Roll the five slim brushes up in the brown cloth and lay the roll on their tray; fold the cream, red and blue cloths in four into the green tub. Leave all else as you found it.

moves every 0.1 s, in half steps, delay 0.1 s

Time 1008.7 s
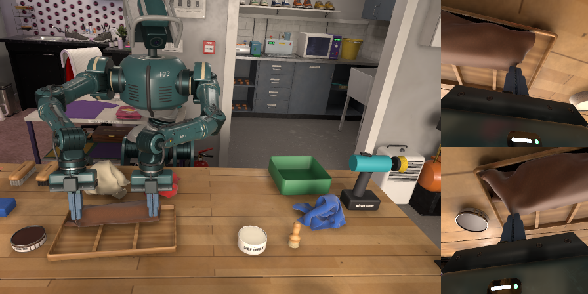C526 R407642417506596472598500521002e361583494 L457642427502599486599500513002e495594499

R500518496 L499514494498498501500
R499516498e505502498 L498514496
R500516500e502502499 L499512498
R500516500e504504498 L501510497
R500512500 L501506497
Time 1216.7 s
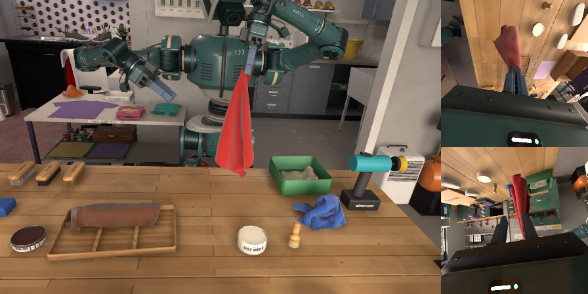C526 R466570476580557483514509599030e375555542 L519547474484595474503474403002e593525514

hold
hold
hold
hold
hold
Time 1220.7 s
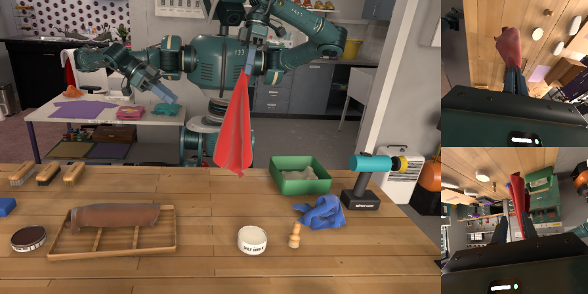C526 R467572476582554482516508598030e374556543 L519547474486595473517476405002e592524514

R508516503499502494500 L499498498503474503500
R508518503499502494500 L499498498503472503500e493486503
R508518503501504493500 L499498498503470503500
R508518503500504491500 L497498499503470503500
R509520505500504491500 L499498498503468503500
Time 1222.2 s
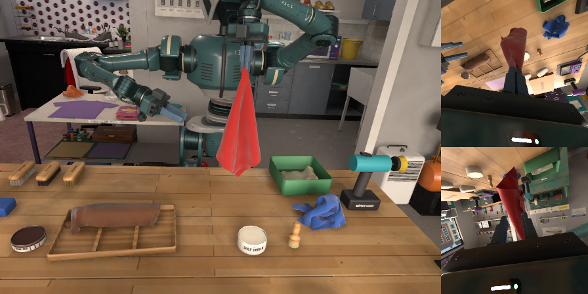C526 R474587479590535475526502597030e373562548 L518545473499597476587489451002e584517514

R511516504499502494500 L499498498502470504500
R511516504499504494500 L497498499502470504500
R512516503499504494500 L497498499502470505500
R512516503499504492500 L497498497501468506500
R512516501499506492500 L498498496501468506500
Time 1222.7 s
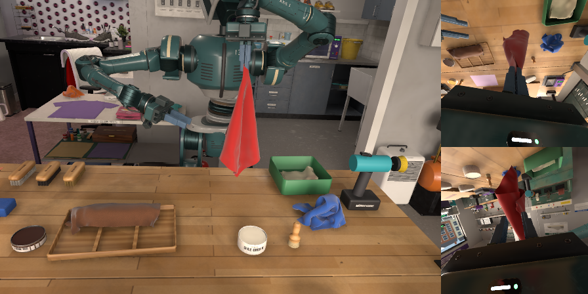C526 R477592481592529472529500596030e373565548 L517545472501598479598495482002e581516514

R514516503499506492500 L498496496501466506500e495490504
R515516504497504493500 L497496497501466506500
R515516504497504493500e505530502 L497498497500466509500
R514516503497506493500e506534504 L498498496500464509500
R516516502497506493500e506532504 L498496496499464507500
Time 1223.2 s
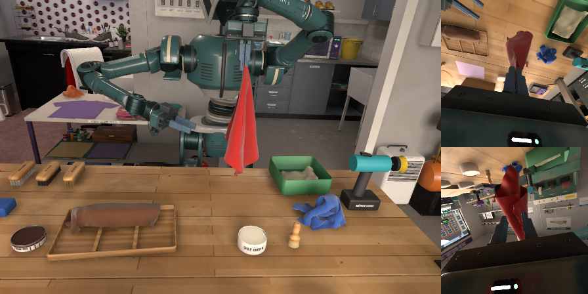C526 R481596481592521467534499594030e374571548 L517544471501598479599502514002e580514515

R514516503497506493500e509534505 L497498497499466507500
R514516503497506493500e508536508 L497498497499466507500
R514516503497506493500e510536507 L498498496501466508500
R515514504497506493500e510536509 L498498496501466508500
R514514503498506495500e512536508 L498498496499468507500
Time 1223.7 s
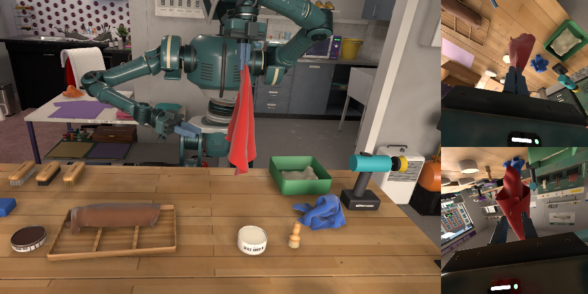C526 R485600482591514461539500592030e376581549 L516544470501598480589509546002e579513515

R514514503498506495500 L497496497499470507500
R514514503498506495500 L498496496499472507500
R512512501496506495500 L498498496500474504500
R512510501496504495500 L500498496500474504500
R510510502498504495500 L498498496500476504500
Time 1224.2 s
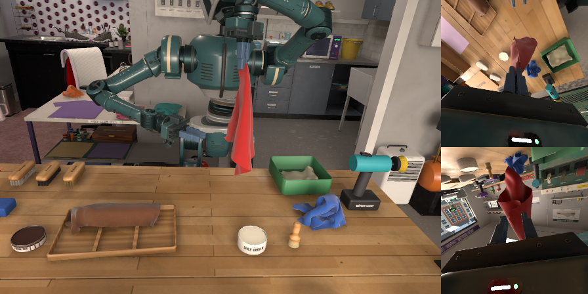C526 R489604483589508456544500590030e380590552 L515543469501598480572514568002e578512516

R507510501498504496500 L499498498500480504500
R506508499498504496500 L499498498500484504500
R507506501 L499498498500486504500
R503504501499502498500
hold
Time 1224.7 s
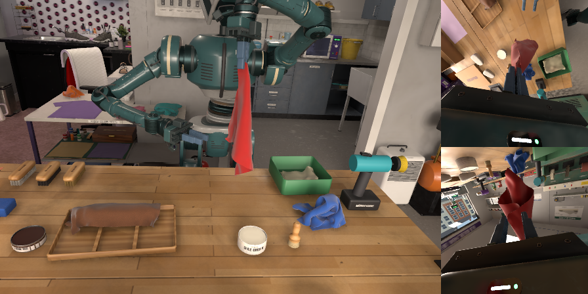C526 R491606483588504453547500588030e383597554 L515542469500598479559516579002e577511516

hold
hold
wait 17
L503500497496494495500
L507500495494490492500e490486507
L506498493493488488500
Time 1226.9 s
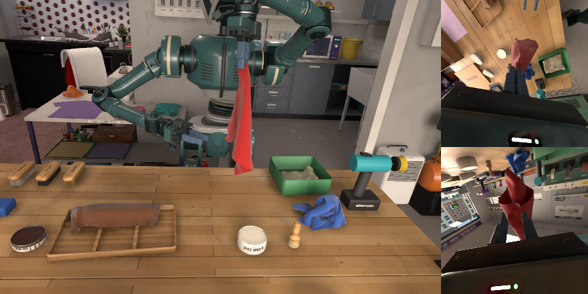C526 R491606483588504453547500588030e383597555 L516542468502598478558517579002e577511516

L508496492492488486500
L509498490488484483500
L510498489487482481500
L510496489487482481500
L510496489487484481500
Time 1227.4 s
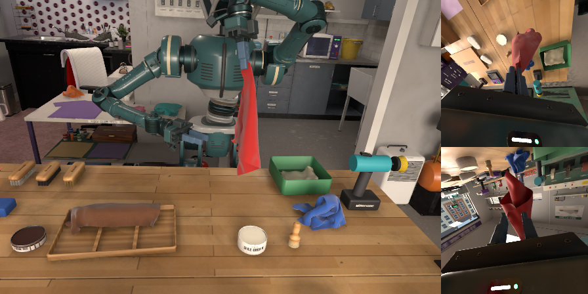C526 R491606483588504453547500588030e383597555 L518542466519594471550516585002e572507518

L510496489487484481500
L510498489488484483500e471482513
L509498490489484485500e469476518
L508496492490486487500e471482513
L507496495493488488500e477490508
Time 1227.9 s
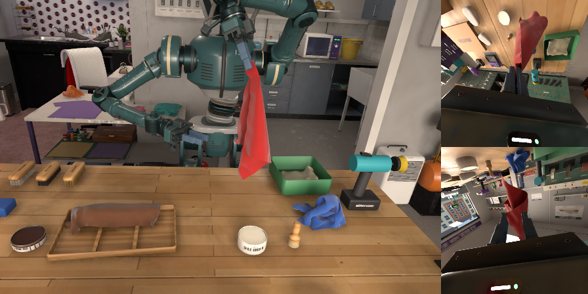C526 R491606483588504453547500588030e383597555 L521541463538586466539519590002e564503520

L507500495494490492500e482492508
L503500497496496495500
hold
hold
hold
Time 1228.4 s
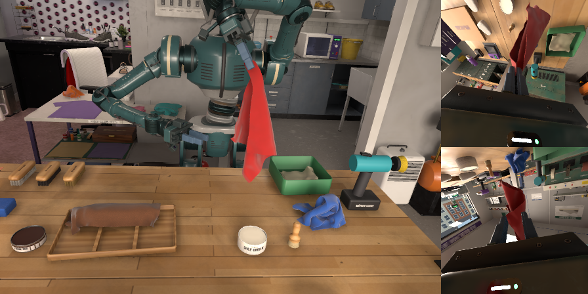C526 R491606483588504453547500588030e383597555 L522541462546581464534521592002e560501522

hold
hold
L502500499500498500500
hold
L500500500
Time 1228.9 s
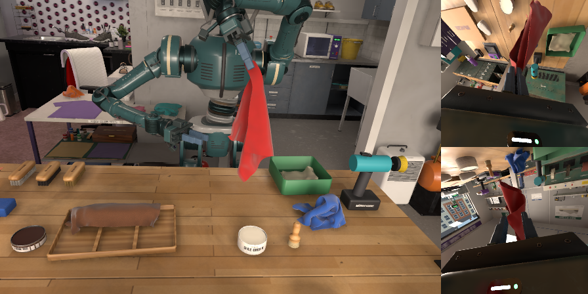C526 R491606483588504453547500588030e383597555 L522541462546581464534521592002e560501522

hold
hold
hold
hold
hold
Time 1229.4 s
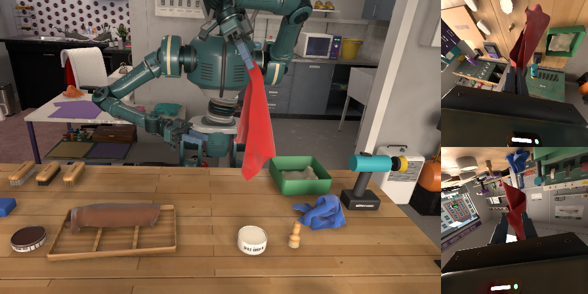C526 R491606483588504453547500588030e383597555 L522541462546581464534521592002e560501522

hold
hold
hold
hold
hold
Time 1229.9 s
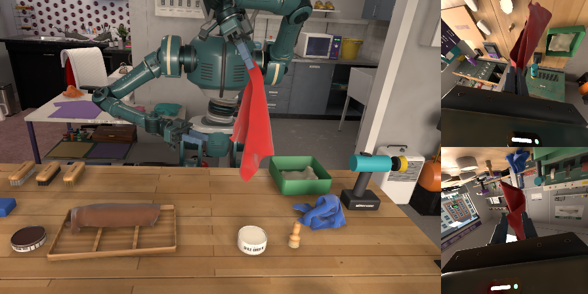C526 R491606483588504453547500588030e383597555 L522541462546581464534521592002e560501522

hold
hold
hold
hold
hold
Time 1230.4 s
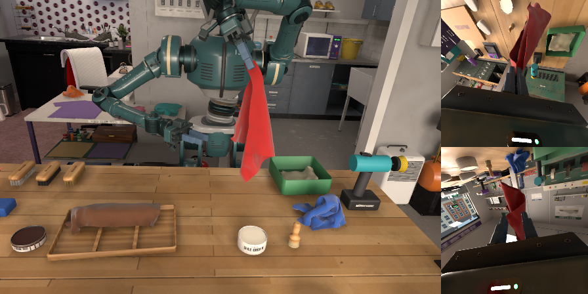C526 R491606483588504453547500588030e383597555 L522541462546581464534521592002e560501522

hold
hold
hold
hold
hold
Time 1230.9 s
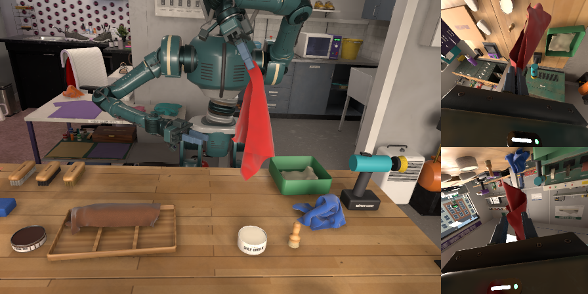C526 R491606483588504453547500588030e383597555 L522541462546581464534521592002e560501522

hold
hold
hold
hold
hold
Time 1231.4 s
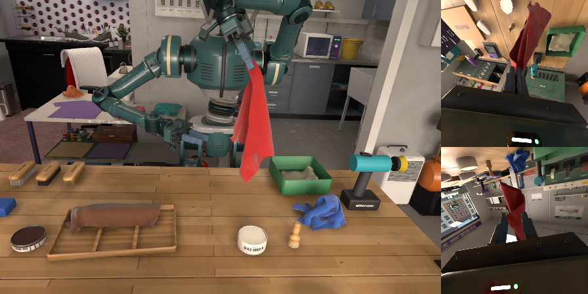C526 R491606483588504453547500588030e383597555 L522541462546581464534521592002e560501522

hold
hold
hold
hold
hold
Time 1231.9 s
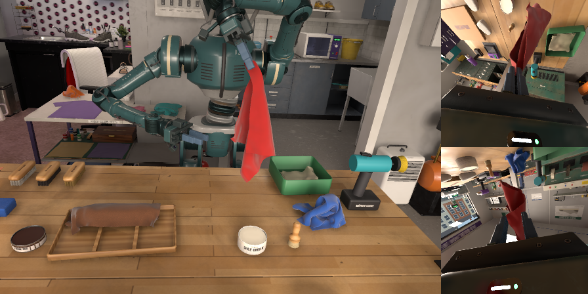C526 R491606483588504453547500588030e383597555 L522541462546581464534521592002e560501522

hold
hold
hold
hold
hold
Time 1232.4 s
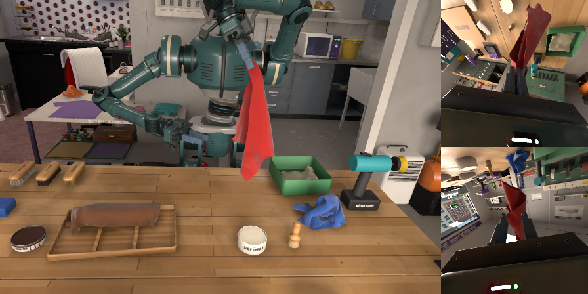C526 R491606483588504453547500588030e383597555 L522541462546581464534521592002e560501522

hold
hold
hold
R502500499500498500497
R504496489500494500497
R506494478500490500500
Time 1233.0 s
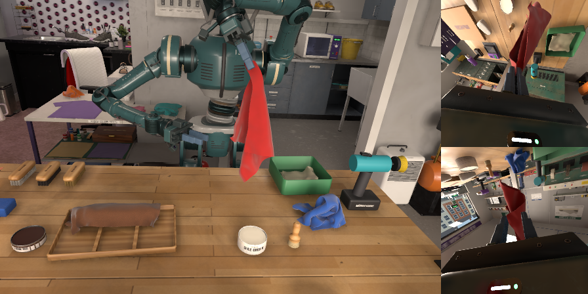C526 R491606483588504453547500588029e383597555 L522541462546581464534521592002e560501522

R507492466499486498500
R509492461499482498500
R511490456499480498500
R511490456499480498500
R511490456499480498500
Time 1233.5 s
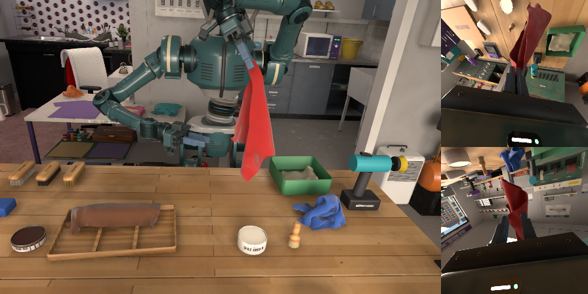C526 R493604474594502466534500594027e388599545 L522541462546581464534521592002e559501522

R513488455499480498500
R515488460499480498500
R516490467499482498500
R516492471501482497500
R519492474501482497497
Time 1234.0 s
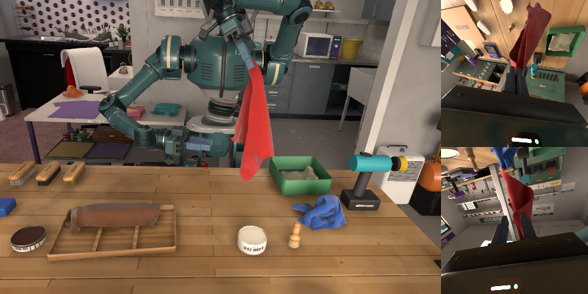C526 R497601463599500485515500599027e398600532 L522541462546581464534521592002e559501522

R524492476499484498500
R529494476499484498500e553504461
R531494480501484497500e556504464
R532494484500486496500e550498465
R534494487498488496500
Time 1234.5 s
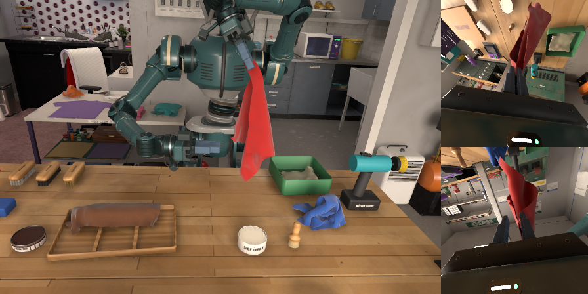C526 R504599456600497502498500600024e412601521 L522540462546581464534521592002e559501522

R534496494501490497500
R538496497501494497497
R541498499
R540500502499498498500
R534500503
